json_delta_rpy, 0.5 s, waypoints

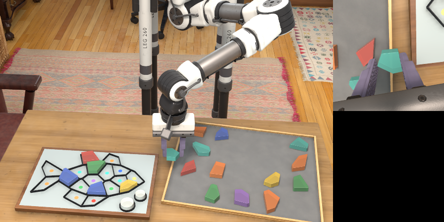R 704 -22 76, -1 0 -100, 6 -100 0, 36. Base. Camera 1680 18 946, -80 -5 -60, -6 100 0

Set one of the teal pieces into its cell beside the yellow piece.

{"arm": {"position": {"x": 49.7, "y": -114.9, "z": -12.8}, "rotation": {"roll": 0.0, "pitch": -0.2, "yaw": 39.1}, "grip": 0.25}}
